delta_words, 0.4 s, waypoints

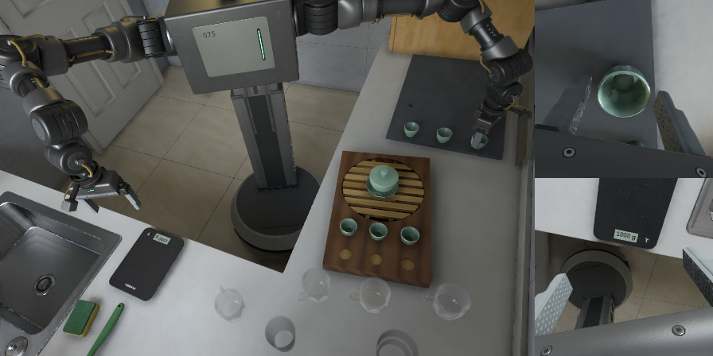R -524 713 516, 0 100 0, -100 0 -1, 110. L 575 956 835, 0 100 0, -71 0 -71, 62. Base. Camera 1010, -12 78 61, 99 16 0

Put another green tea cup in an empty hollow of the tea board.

R right 0 L left 1 down 12 tipaway 0 B500500500
